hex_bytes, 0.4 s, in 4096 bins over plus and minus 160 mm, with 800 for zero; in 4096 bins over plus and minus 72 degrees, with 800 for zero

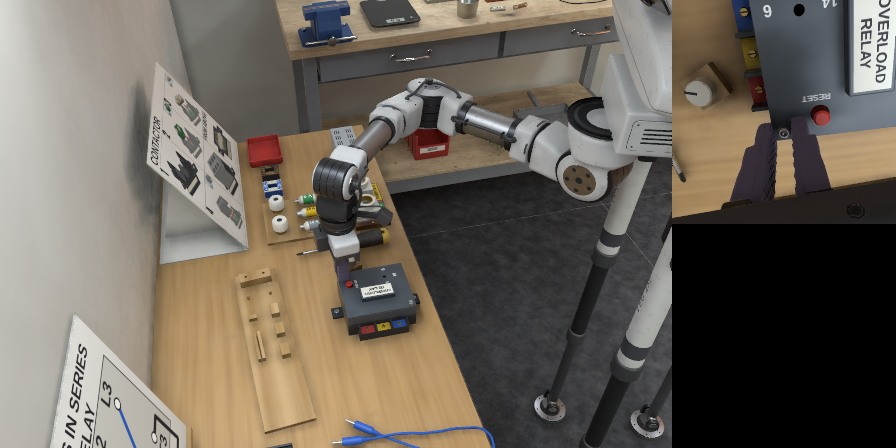R -38 860 823, 0 100 -1, 27 0 -96, 14. Base. Camera 926, -4 67 74, 100 6 0

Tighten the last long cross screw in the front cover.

8007F8800803801524FFF800800800
